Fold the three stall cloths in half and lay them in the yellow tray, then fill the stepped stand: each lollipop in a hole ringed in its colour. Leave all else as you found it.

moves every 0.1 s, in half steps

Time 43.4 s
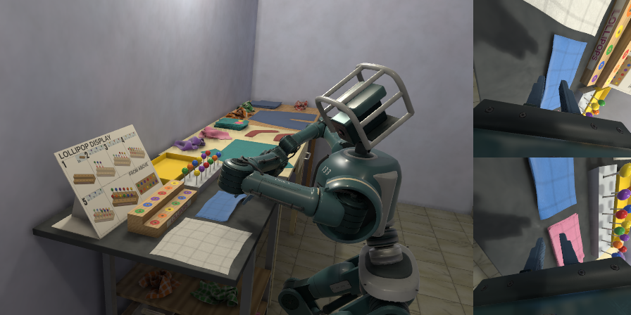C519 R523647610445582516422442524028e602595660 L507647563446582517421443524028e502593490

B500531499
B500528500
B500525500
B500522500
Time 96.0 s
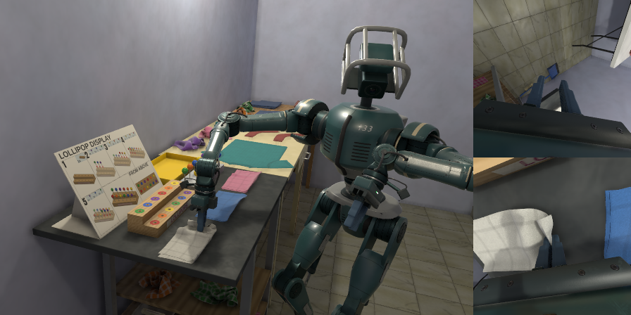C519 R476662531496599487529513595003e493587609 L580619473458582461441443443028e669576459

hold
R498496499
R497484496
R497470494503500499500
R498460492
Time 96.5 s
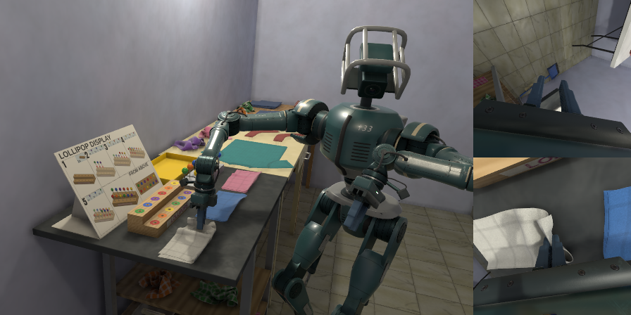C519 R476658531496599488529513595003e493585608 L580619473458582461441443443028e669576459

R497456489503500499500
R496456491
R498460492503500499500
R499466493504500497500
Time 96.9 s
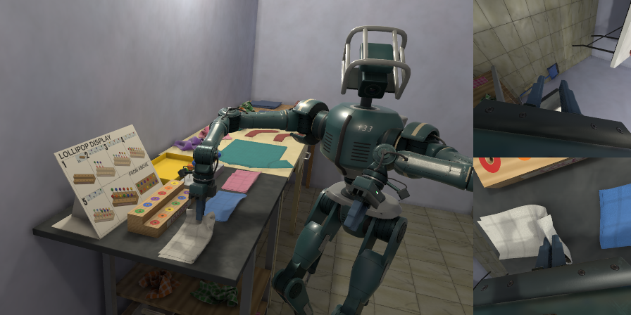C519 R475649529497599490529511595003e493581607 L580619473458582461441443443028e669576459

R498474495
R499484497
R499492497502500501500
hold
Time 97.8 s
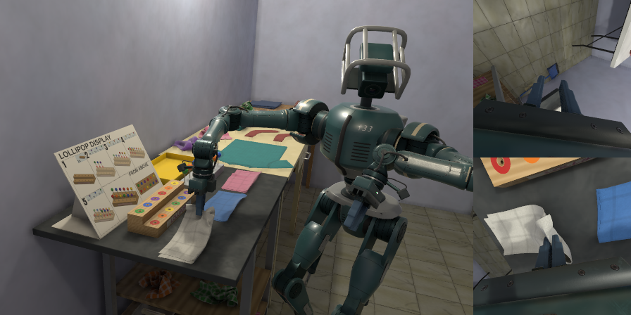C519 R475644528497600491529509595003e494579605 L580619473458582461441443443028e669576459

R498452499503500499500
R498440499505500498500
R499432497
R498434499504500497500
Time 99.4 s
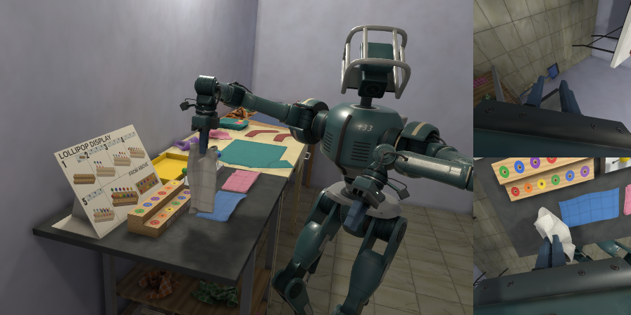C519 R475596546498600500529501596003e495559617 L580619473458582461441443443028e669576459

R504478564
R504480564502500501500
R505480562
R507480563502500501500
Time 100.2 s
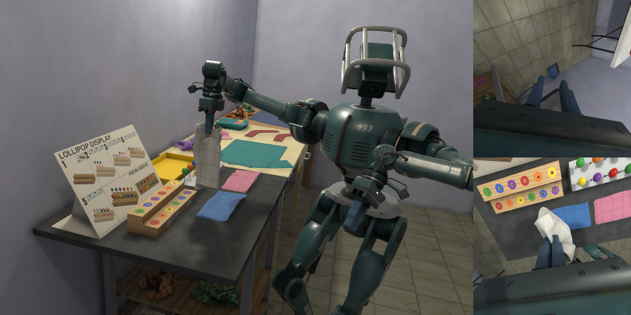C519 R477586574496600501529501596003e499559641 L580619473458582461441443443028e669576459

R507480563502500501500
R504480564
R504480564e521504545
R505480562e527492547
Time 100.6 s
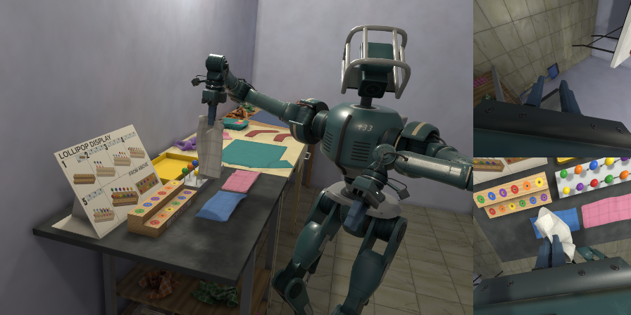C519 R478582588496600501529500596003e503560651 L580619473458582461441443443028e669576459

R505480557502500501500e529486543
R504484548e527486538
R503490536e521490528
R503492524e515492518
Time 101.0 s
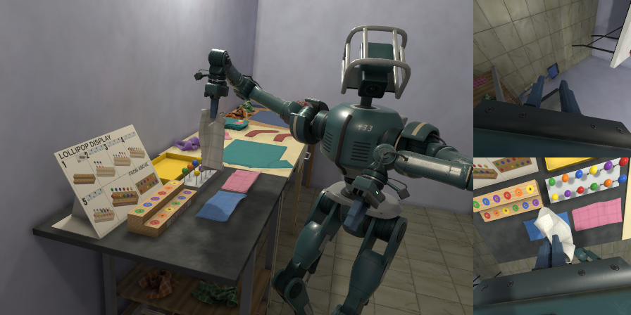C519 R478579599495600501529500596003e509558659 L580619473458582461441443443028e669576459

R500496512e509496509
Re503498504
hold
R500500500
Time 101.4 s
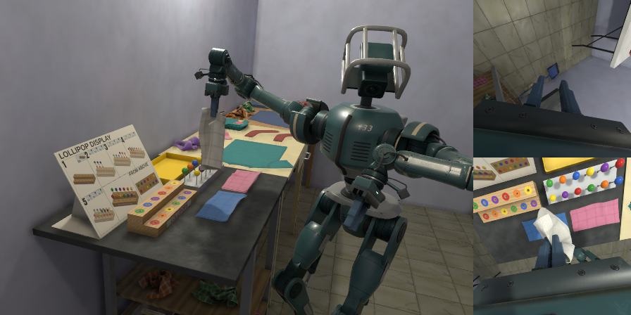C519 R479578600495600502529500596003e510557660 L580619473458582461441443443028e669576459

hold
hold
R500498500
hold
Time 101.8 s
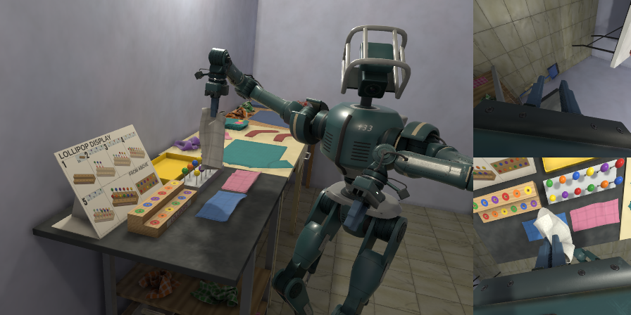C519 R479578601495600502530500596003e510557660 L580619473458582461441443443028e669576459

R498498499
hold
hold
hold
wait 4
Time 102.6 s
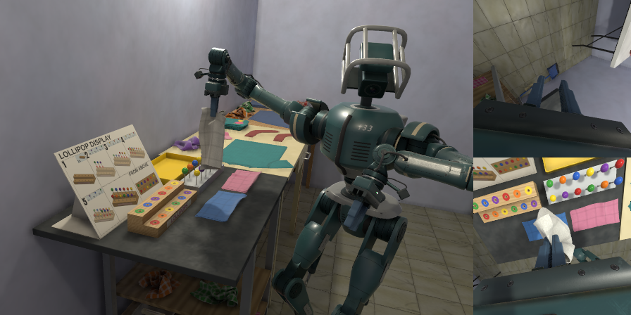C519 R478578600495600502529500596003e510557660 L580619473458582461441443443028e669576459

R491500509
R477500517499500502500
R463502526
R453502531501500503500
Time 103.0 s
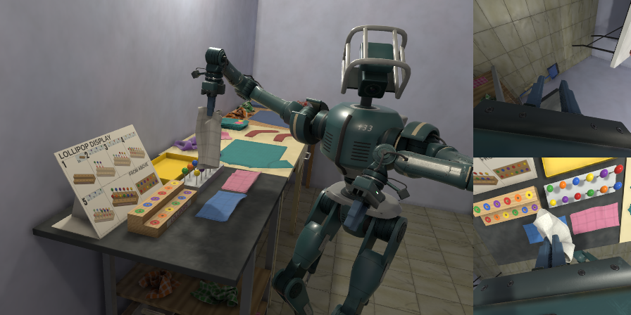C519 R474578604495600501530501596003e510558661 L580619473458582461441443443028e669576459

R450502534
R449502536
R449502536503500504500
R449502536
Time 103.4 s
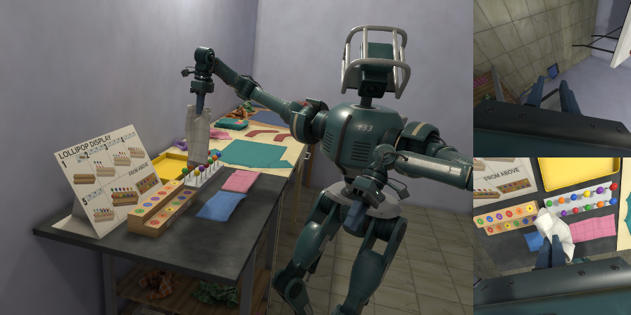C519 R462578611493600502529501596003e509559661 L580619473458582461441443443028e669576459

R450502534
R450502534501498503500
R450502534
R450500534501500503500
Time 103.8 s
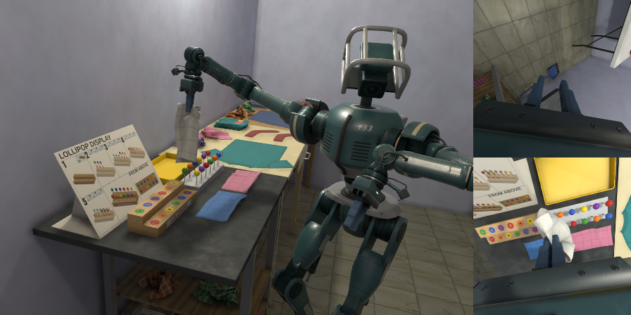C519 R451579619492600502529500596003e508558659 L580619473458582461441443443028e669576459

R450500534e497482485
R450502534501500503500
R450504534
R448510533503500504500
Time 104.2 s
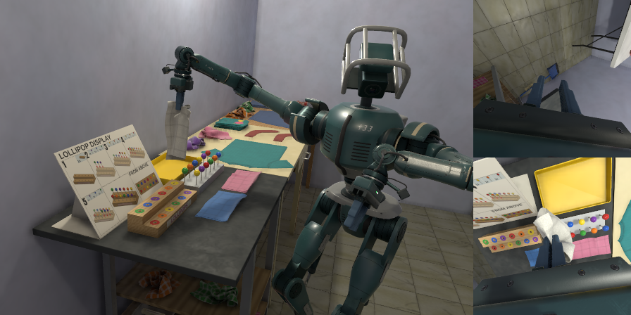C519 R440579627491600502529501596003e507555655 L580619473458582461441443443028e669576459

R449514531
R451520528502500505500
R453530524
R456538522501500503500
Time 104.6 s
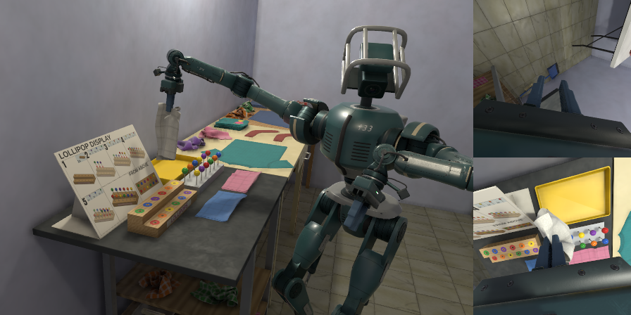C519 R429584633488599503529500596003e504554649 L580619473458582461441443443028e669576459

R463546514501500503500
R469552511
R478556506501500503500
R487556502
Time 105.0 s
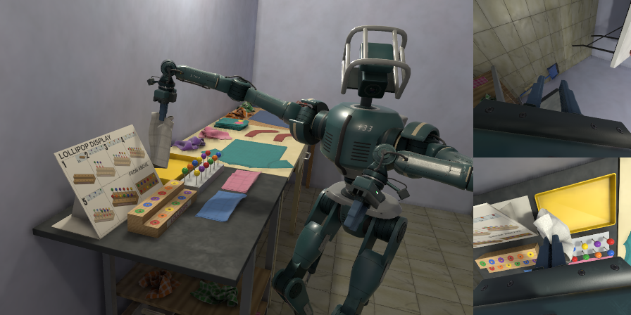C519 R422595636487599504529500596003e501558646 L580619473458582461441443443028e669576459

R494552499500500500500
R496546498
R496536498
R498524499499500497500
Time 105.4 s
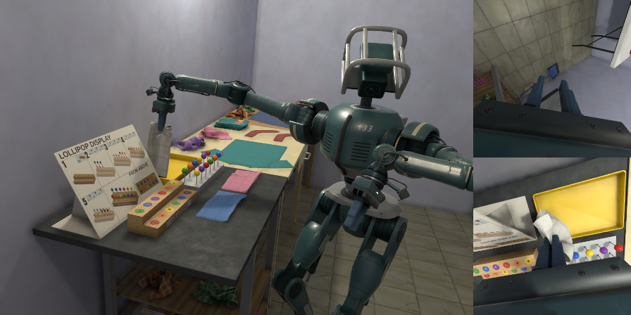C519 R421605636487599504529500596003e501562648 L580619473458582461441443443028e669576459

hold
R501502498500500500500
hold
hold
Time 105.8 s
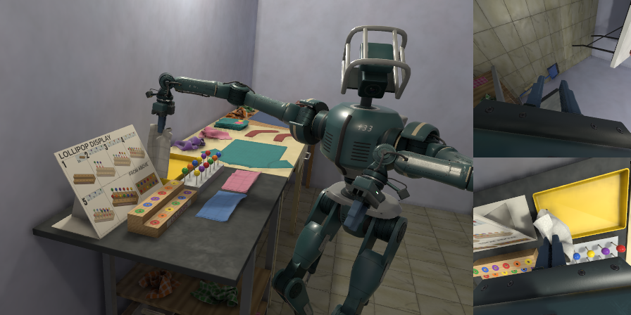C519 R421607635488599503529501596003e501563648 L580619473458582461441443443028e669576459

hold
hold
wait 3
R499508506
R498516512
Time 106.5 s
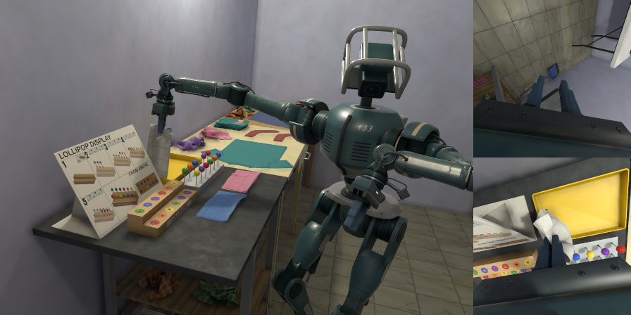C519 R421608636488599503529500596003e501563648 L580619473458582461441443443028e669576459

R500524521497500501500
R504526527495500502500
R505526532495500502500
R507524533496502503500
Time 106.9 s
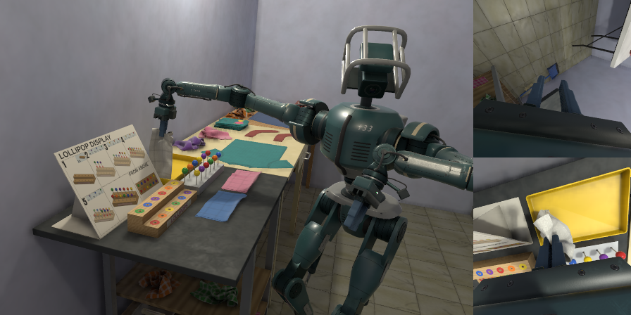C519 R421613642487599500529504596003e502566652 L580619473458582461441443443028e669576459

R507524533496500503500
R509524534495500502500
R509524534495500502500
R509524534495500504500
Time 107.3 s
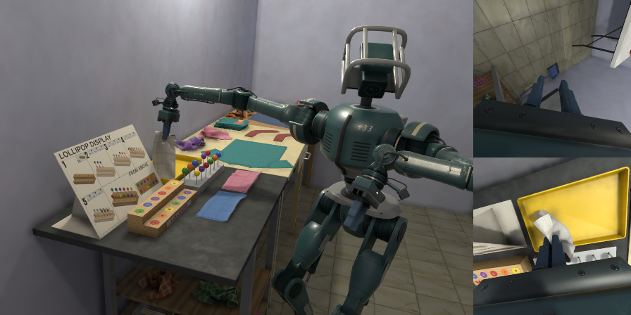C519 R423619650485599496529508595003e505570659 L580619473458582461441443443028e669576459

R508524532495500504500
R509526530495500502500
R508526532495500502500
R510526533494500503500
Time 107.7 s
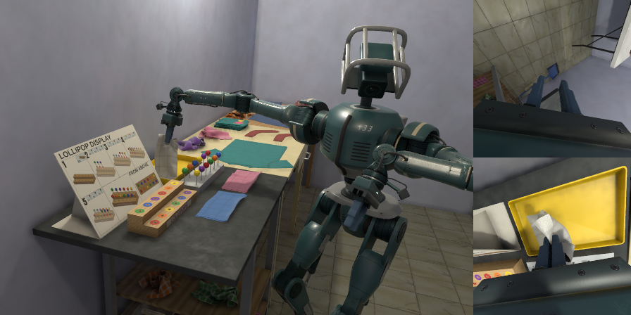C519 R425624657483598492529513595003e509574665 L580619473458582461441443443028e669576459

R509528530494500503500
R507530529495500502500
R508530527495500502500
R510530528495500502500
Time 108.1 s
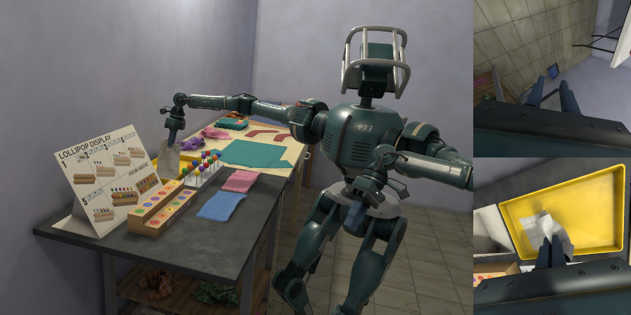C519 R427631663481598488529517594003e512578669 L580619473458582461441443443028e669576459

R510530528492500502500
R508530527492500502500
R508532527495500502500
R506532526494500503500
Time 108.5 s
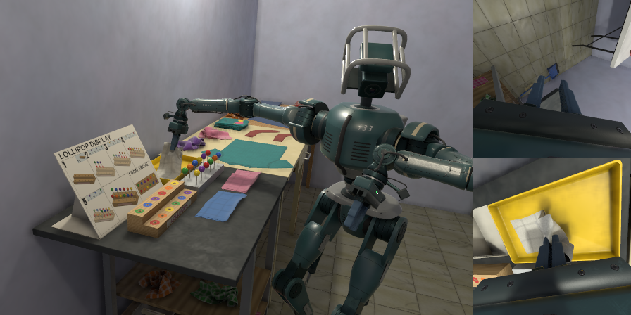C519 R429638669480597483528522593003e514581671 L580619473458582461441443443028e669576459

R507532524494500503500
R507534524494500503500
R506534522494500503500
R506534522494500503500
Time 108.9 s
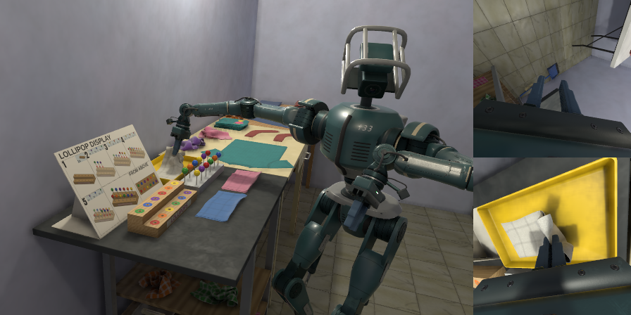C519 R430645674478595478528528592003e516582672 L580619473458582461441443443028e669576459

R507534520494500503500
R506534519494500503500
R506532519494502503500
R505526516495500502500
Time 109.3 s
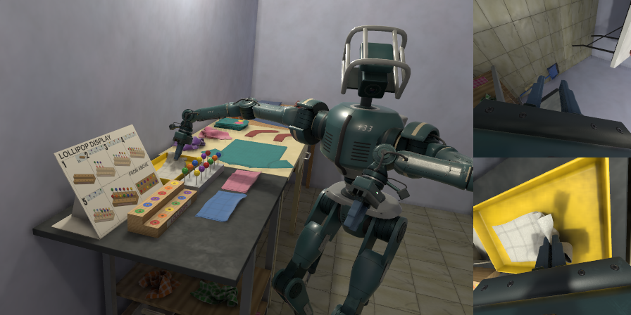C519 R432653678476593474528533590003e515582672 L580619473458582461441443443028e669576459

R502520513496500503500
R500514509
hold
R502502501498500499500
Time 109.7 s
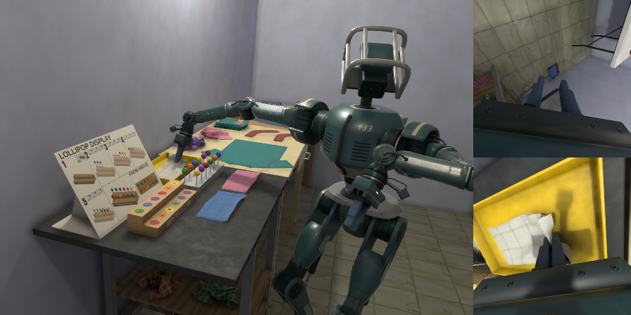C519 R432655680475593473528534590003e513582670 L580619473458582461441443443028e669576459

hold
R500500500
hold
hold
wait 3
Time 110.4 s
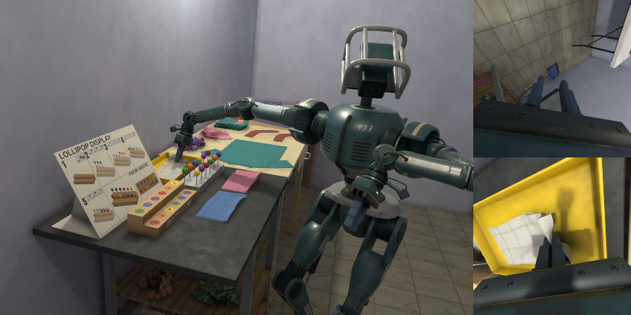C519 R432655680475593472528534590003e513582669 L580619473458582461441443443028e669576459

R499502497
hold
hold
hold
R500498504500500500510
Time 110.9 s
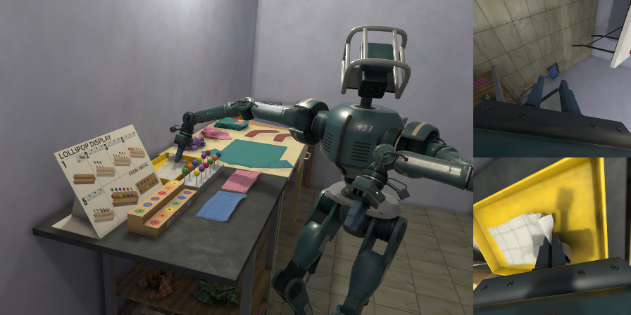C519 R432656680475593472528534590003e512582669 L580619473458582461441443443028e669576459

R502498508500500500519
R503496511
R505496512500500500514
R505496512
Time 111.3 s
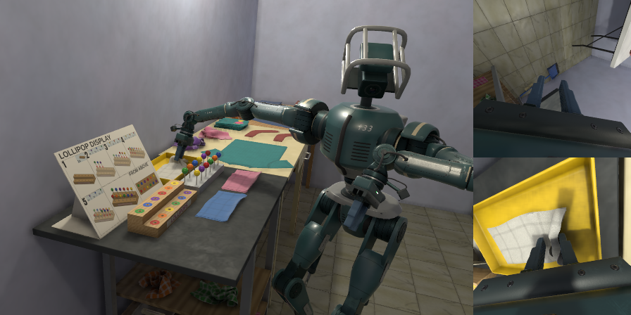C519 R433655682476593473528534590031e513582669 L580619473458582461441443443028e669576459

R504496514499500502511
R504494514
R504494514500500500500
R503496511
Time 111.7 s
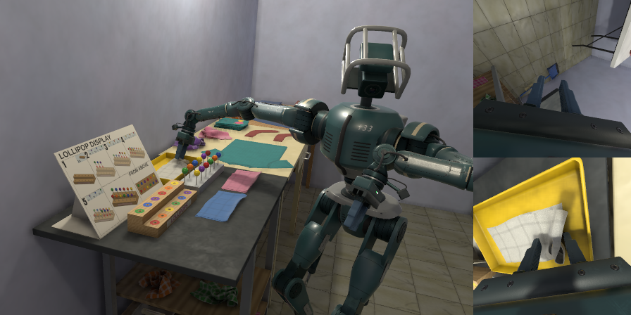C519 R433654685475593472528534590042e513582670 L580619473458582461441443443028e669576459

R502498505
R501500503
hold
hold
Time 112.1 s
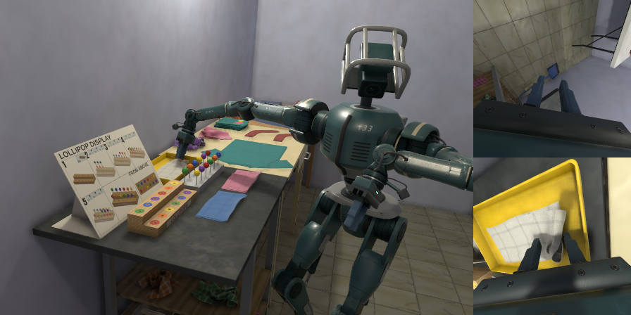C519 R434653686475593472528534590042e513582669 L580619473458582461441443443028e669576459

hold
R502490501
R504480502501500498500
R504472502506500497500
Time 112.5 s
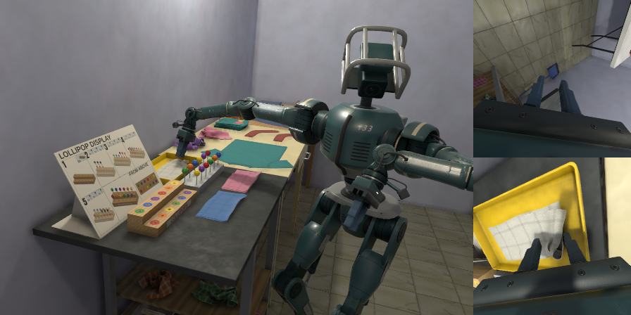C519 R434651686476593473528533590042e514582671 L580619473458582461441443443028e669576459

R503468499514500496500
R502468501519500494500
R504470502522500494500
R504476500519500494500
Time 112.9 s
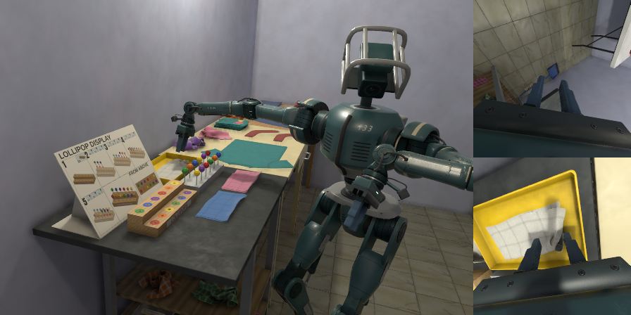C519 R435644686479597486529520594042e518583675 L580619473459582461441443443028e669576459

R503482499514500496500
R503490499509500496500
hold
R500500500
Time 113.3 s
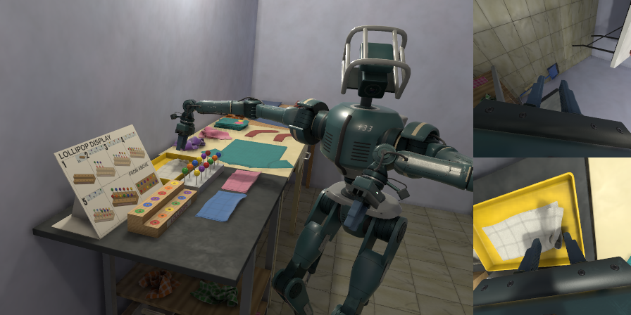C519 R435642686481598491529514595042e519583676 L580619473458582461441443443028e669576459

hold
hold
R502504496500500500496
R503508490501500498487
R507512483
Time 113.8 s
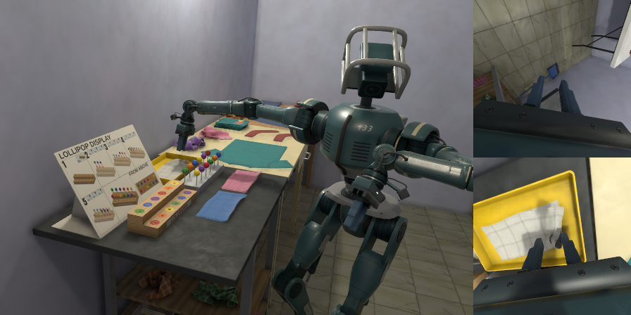C519 R435642685482598492529513595029e519583676 L580619473458582461441443443028e669576459

R508514477502500496491
R508516477
R506516476502498496492
R508516477502498496500
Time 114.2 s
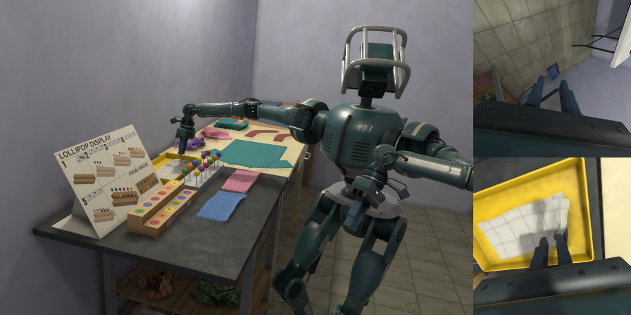C519 R437646680484598493529511595013e520584677 L580619473458582461441443443028e669576459

R508516477502500496494
R510516478502500496500
R507516479502500496495
R506520485
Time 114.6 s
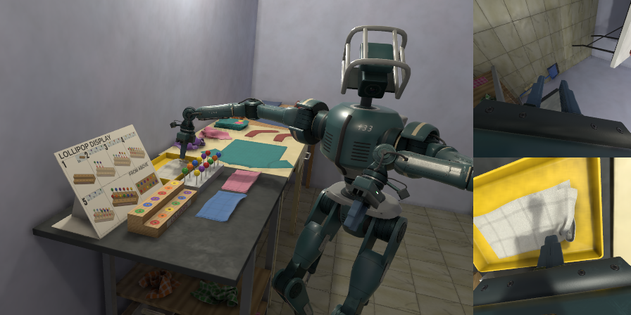C519 R439650675487599495529509595000e521584677 L580619473458582461441443443028e669576459

R505526491
R504528497
R504528502
R502526508
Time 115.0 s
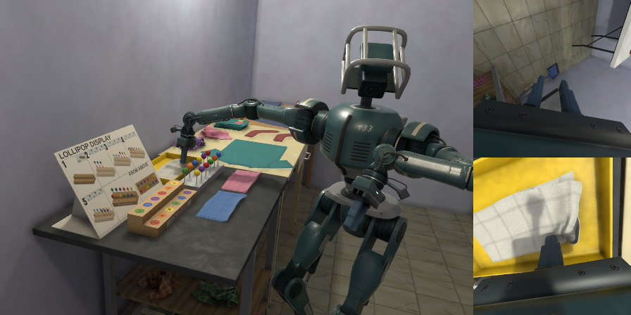C519 R440656674487599495529509595000e520584677 L580619473458582461441443443028e669576459

R504524514
R507514520
R510506524
R511502526
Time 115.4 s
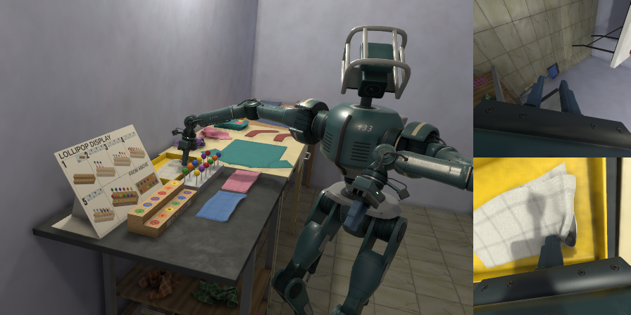C519 R441659678487599495529509595000e521584677 L580619473458582461441443443028e669576459

R511502526
R511502529
R511500529
R511500526
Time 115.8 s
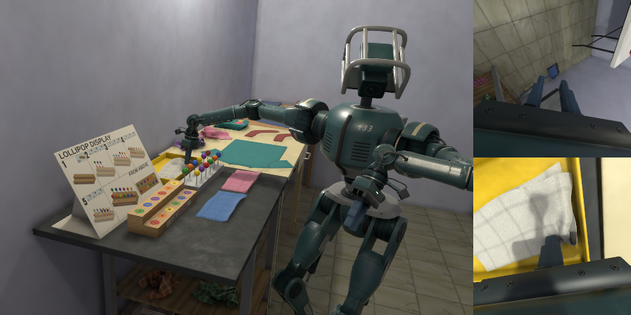C519 R444659684487599495529509595000e523585679 L580619473458582461441443443028e669576459

R512498525
R509488521
R504476514
R502472505e506506506
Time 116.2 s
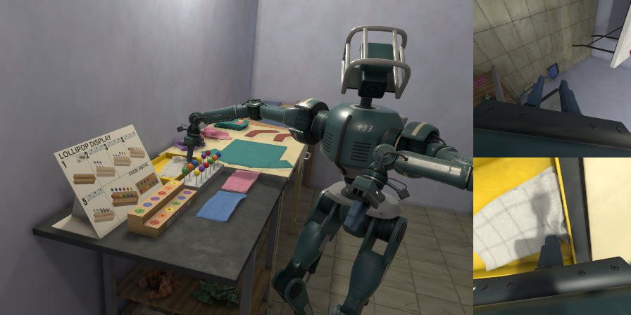C519 R445656688487599495529509595000e525585680 L580619473458582461441443443028e669576459

R501472503e504506505
R501474503e504502505
R502478501e503502504
R502484501
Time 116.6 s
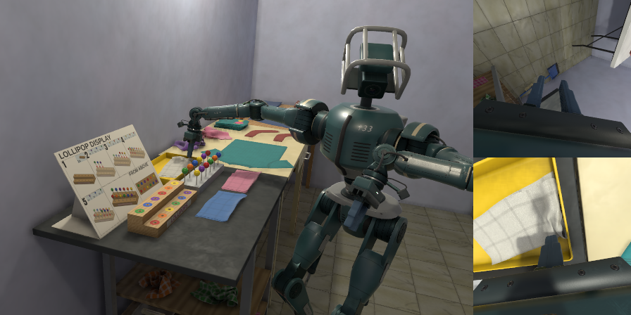C519 R446651689487599495529509595000e527586681 L580619473459582461441443443028e669576459

R500488500
hold
hold
hold
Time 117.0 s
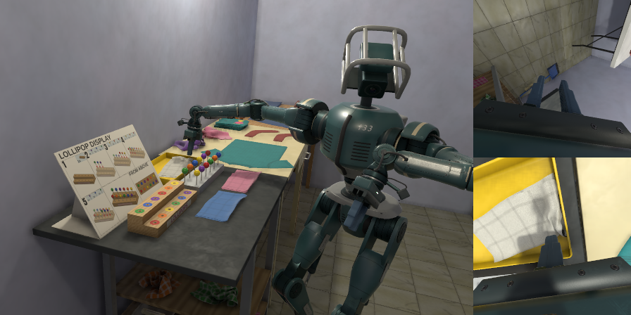C519 R446649689487599495529509595000e527586682 L580619473458582461441443443028e669576459

R499500490501500498500
R499500477502500496500
R499500465503500495500
R499500456502500492500
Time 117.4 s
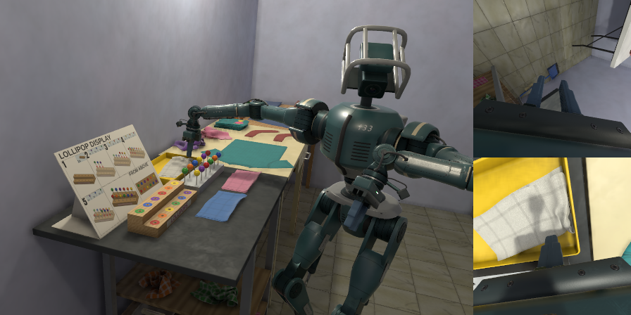C519 R445649683490599496529507595000e526585681 L580619473458582461441443443028e669576459

R499500452502498492500
R499500452502498492500
R499498452503500495500
R497498451503500495500
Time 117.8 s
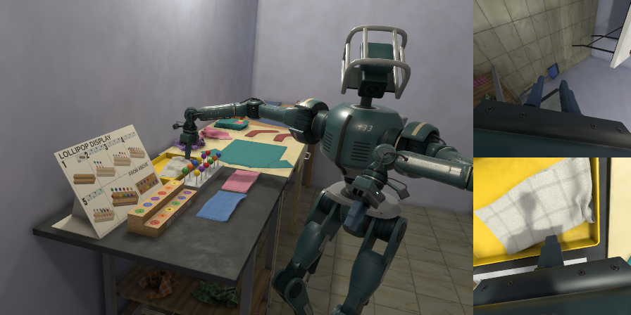C519 R445649673495600498529503596000e523584679 L580619473458582461441443443028e669576459

R498502453502500492500
R498506453502500492500
R498516458501500494500
R498526462
